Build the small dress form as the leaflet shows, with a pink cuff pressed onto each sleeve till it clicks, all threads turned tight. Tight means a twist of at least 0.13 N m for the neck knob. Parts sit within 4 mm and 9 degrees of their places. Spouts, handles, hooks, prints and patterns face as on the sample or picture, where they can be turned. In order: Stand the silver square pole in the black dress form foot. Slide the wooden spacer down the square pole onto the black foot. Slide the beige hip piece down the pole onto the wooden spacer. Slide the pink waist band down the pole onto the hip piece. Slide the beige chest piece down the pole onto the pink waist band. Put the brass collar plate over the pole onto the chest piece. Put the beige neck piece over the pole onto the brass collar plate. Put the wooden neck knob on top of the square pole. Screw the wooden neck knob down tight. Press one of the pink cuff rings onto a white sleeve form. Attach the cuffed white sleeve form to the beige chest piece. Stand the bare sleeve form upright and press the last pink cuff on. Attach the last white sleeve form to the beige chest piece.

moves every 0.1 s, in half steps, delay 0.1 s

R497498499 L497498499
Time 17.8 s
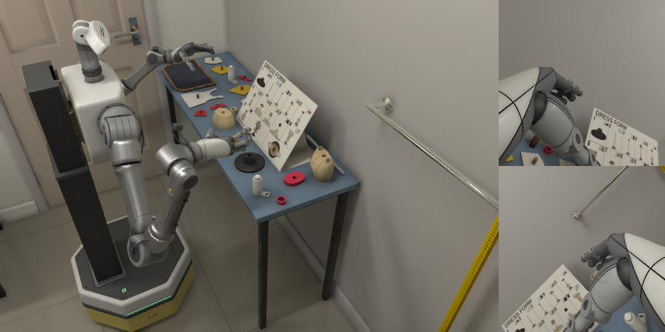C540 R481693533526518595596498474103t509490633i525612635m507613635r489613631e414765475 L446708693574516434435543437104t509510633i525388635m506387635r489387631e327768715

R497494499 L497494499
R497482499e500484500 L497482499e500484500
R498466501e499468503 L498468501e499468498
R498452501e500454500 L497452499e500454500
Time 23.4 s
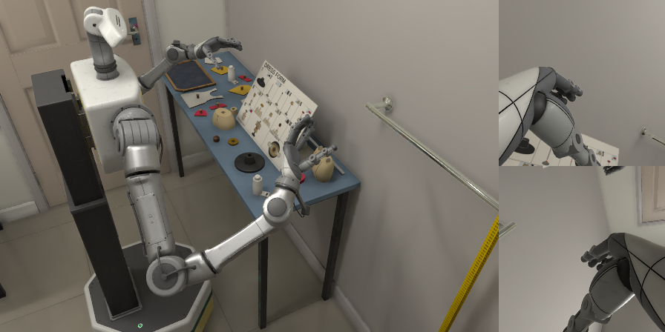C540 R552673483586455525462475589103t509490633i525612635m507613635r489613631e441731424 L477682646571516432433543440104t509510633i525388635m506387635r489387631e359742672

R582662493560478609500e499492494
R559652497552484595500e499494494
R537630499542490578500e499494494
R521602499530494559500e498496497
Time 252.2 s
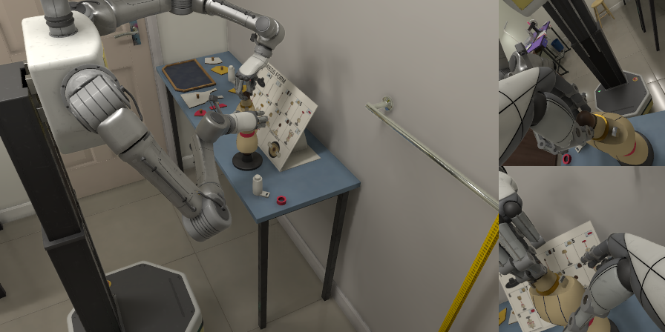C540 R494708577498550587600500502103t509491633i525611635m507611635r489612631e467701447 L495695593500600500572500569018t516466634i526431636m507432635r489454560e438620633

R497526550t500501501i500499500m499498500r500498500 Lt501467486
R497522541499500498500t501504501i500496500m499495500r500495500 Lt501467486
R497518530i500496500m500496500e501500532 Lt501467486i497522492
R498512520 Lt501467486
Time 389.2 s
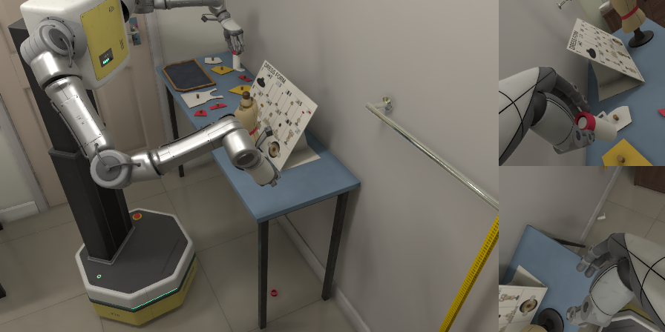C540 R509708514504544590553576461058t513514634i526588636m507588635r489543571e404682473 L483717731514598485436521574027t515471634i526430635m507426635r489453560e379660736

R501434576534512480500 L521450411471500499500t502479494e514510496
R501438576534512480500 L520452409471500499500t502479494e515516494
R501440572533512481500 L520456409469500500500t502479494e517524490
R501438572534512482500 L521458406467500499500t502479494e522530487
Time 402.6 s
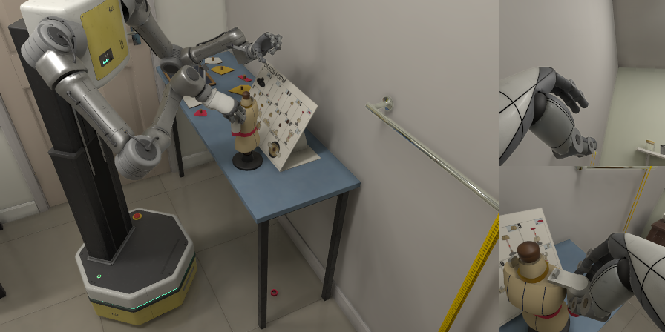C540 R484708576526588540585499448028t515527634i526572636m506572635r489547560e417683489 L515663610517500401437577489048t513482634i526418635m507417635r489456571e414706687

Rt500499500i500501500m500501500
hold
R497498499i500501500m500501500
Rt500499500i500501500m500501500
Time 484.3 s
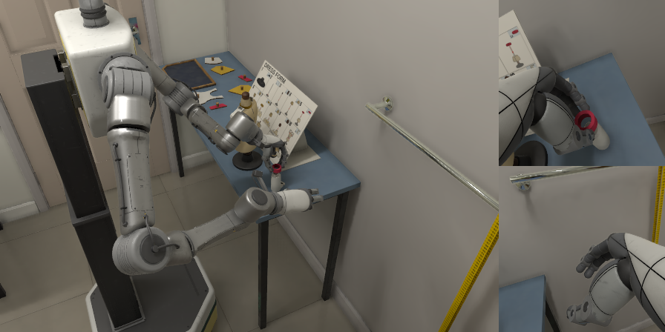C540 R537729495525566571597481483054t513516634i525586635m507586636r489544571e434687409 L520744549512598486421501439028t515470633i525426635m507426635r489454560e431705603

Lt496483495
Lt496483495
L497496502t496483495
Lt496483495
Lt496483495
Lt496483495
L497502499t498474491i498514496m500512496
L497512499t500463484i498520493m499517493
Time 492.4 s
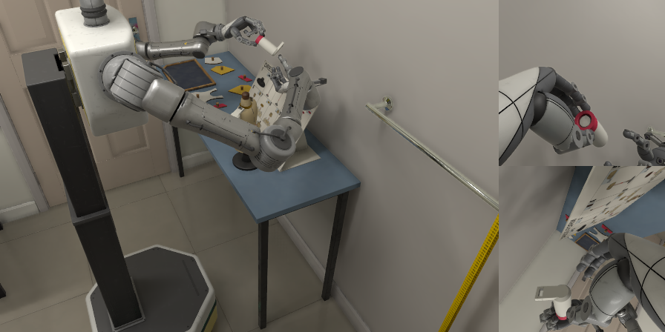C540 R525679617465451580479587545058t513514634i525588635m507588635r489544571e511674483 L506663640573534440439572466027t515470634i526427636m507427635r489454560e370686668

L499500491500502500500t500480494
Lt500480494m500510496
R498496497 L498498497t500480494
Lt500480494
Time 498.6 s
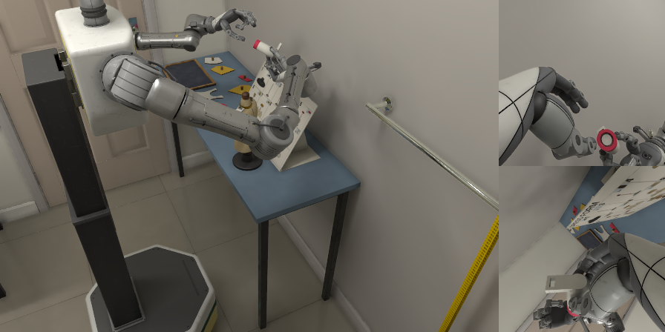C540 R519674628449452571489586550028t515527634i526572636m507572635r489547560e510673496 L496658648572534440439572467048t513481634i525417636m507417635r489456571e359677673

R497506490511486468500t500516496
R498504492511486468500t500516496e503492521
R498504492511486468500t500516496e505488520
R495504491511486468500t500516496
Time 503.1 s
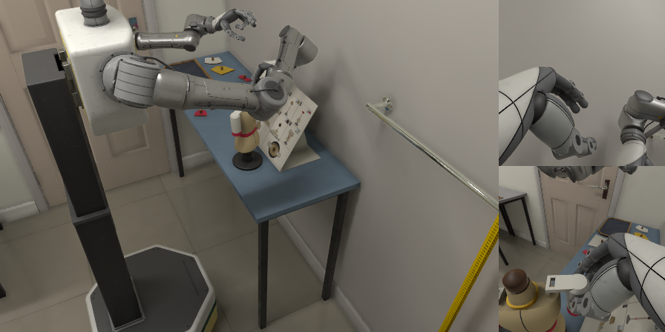C540 R506701611459587472442499582028t515527634i525572635m507571635r489547560e508660526 L496658648572534440439572467048t513481634i525417636m507417635r489456571e359677673

R486506488502496496500t499516496
R488510488502496496500t499516496
R493512492t499517496
R497512495t499517496
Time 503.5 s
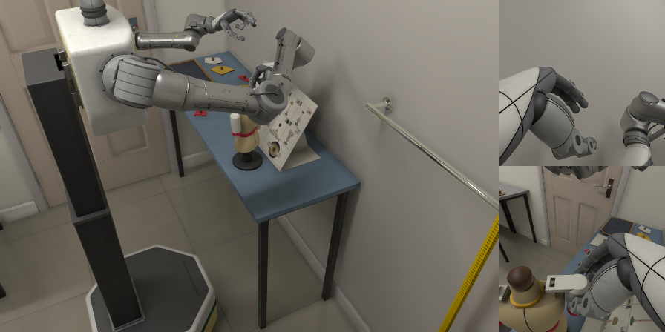C540 R504703609461588473441499580028t515527634i525572635m507571635r489547560e508662524 L496658648572534440439572467048t513481634i525417636m507417635r489456571e359677673

R498514497t499516496
R498516497500498500500t499516496
R496516498t499517496
Rt499517496
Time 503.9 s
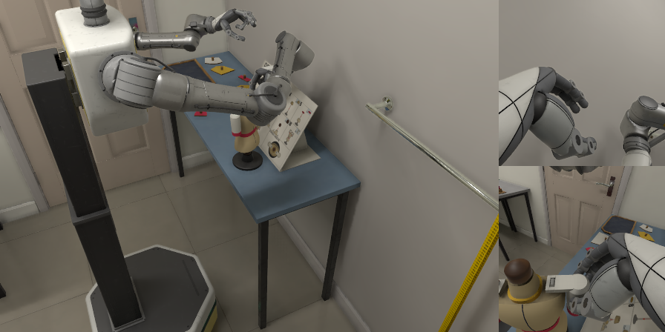C540 R504707609462588472440499580028t515527634i525572635m507571635r489547560e507664524 L496658648572534440439572467048t513481634i525417636m507417635r489456571e359677673

Rt499517496
R498498497t499516496
Rt498516496
Rt499512497i499493498m500495498
Rt500504499i500498499m500498499
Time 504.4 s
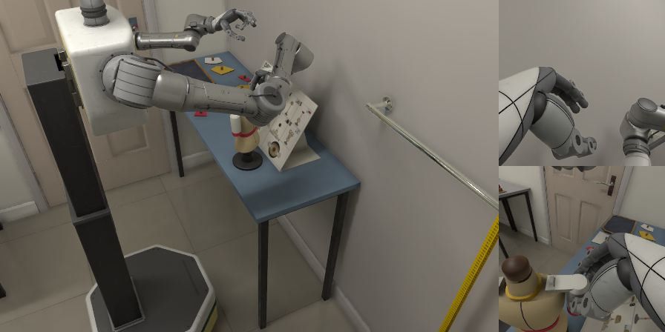C540 R504708609462588472440499580029t515527634i525572635m507571635r489547560e507664525 L496658648572534440439572467048t513481634i525417636m507417635r489456571e359677673

Rt500499500i500501500m500501500
hold
Ri500501500m500501500
Rt500499500i500501500m500501500
Rt500497500i500503500m500503500
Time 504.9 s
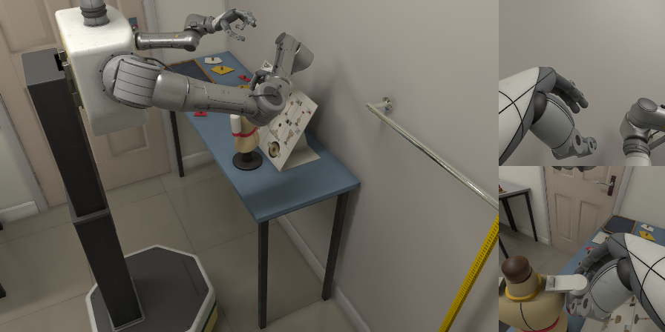C540 R504708609462588472440499580032t514525634i526574635m507573635r489547560e507664525 L496658648572534440439572467048t513481634i525417636m507417635r489456571e359677673

Rt499495500i500506500m500507500r500498503
Rr500497507
Rt500499500r500497507
R500496496r500499506
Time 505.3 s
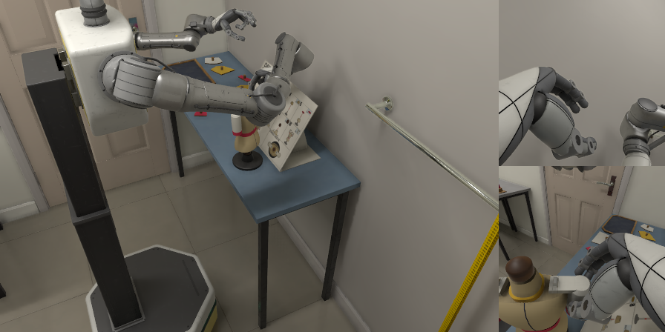C540 R504708609462588472440499580042t514521634i526579635m507579635r489545563e507664525 L496658648572534440439572467048t513481634i525417636m507417635r489456571e359677673

R501488497t500497500i500504500m500504500r500500504
R502478499t499494500i500507500m500507500r500500503
R504466502
R507456503t500499500i499500500m500500499r500500501e510468513
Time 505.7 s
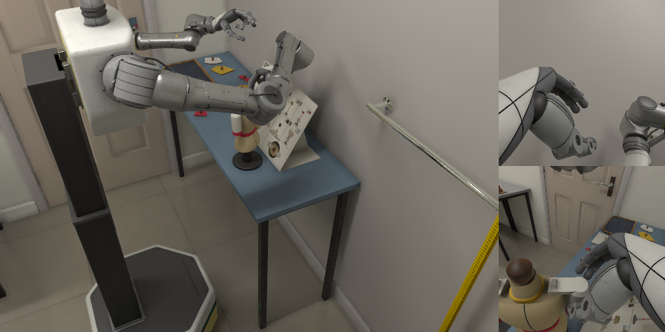C540 R505706610462588472440499580049t513518634i526584635m507584635r489544570e507663525 L496658648572534440439572467048t513481634i525417636m507417635r489456571e359677673

R509446504t500498500i500501500m500501500
R512438504t499495500i500505500m500505500
R513432506t499493500i500507500m500507500
R510434506i500505500m500505500
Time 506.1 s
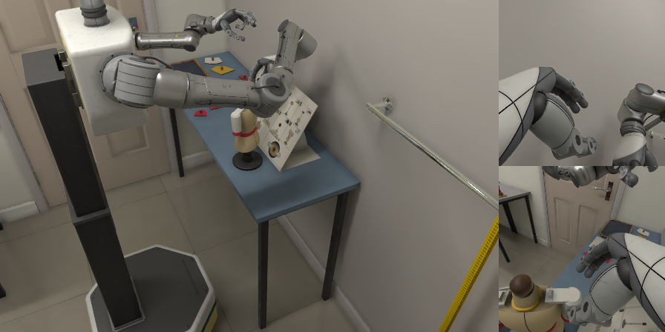C540 R507695611462588472440499580057t513514634i525587635m507588635r489544571e509657526 L496658648572534440439572467048t513481634i525417636m507417635r489456571e359677673

R507450503
R504468500
hold
R501494497
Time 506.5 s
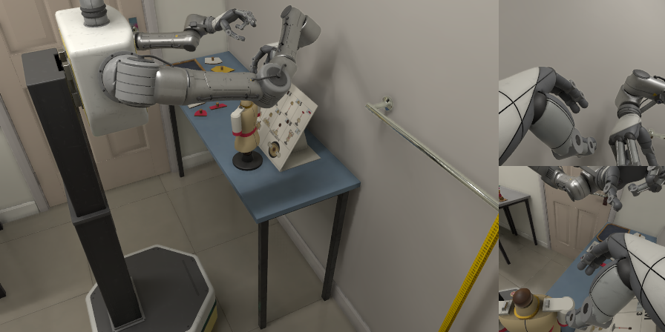C540 R509685613462588472440499580067t512509634i525592635m507592635r489544571e511651529 L496658648572534440439572467048t513481634i525417636m507417635r489456571e359677673

R498498497
hold
hold
hold
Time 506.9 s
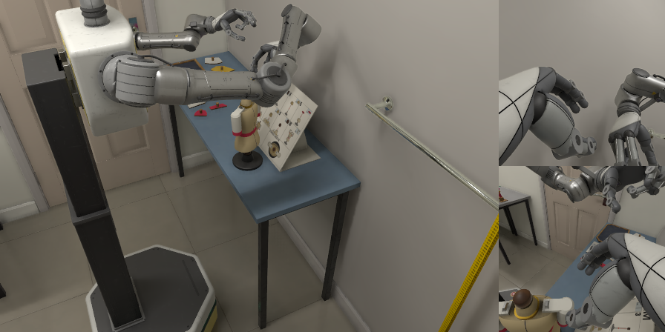C540 R509685613462588472440499580067t512509634i525592635m507592635r489544571e511650529 L496658648572534440439572467048t513481634i525417636m507417635r489456571e359677673

hold
hold
hold
hold
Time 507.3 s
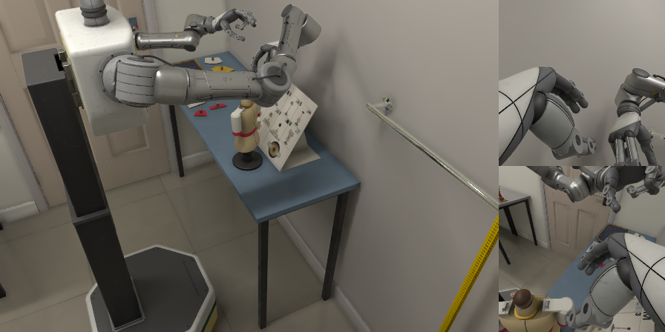C540 R509685613462588472440499580067t512509634i525592635m507592635r489544571e511650529 L496658648572534440439572467048t513481634i525417636m507417635r489456571e359677673

hold
hold
hold
hold
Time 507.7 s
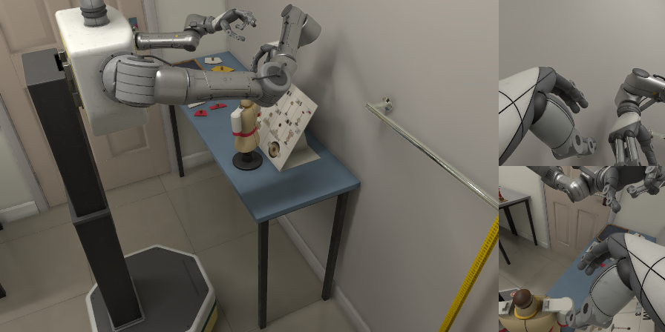C540 R509685613462588472440499580067t512509634i525592635m507592635r489544571e511650529 L496658648572534440439572467048t513481634i525417636m507417635r489456571e359677673

done
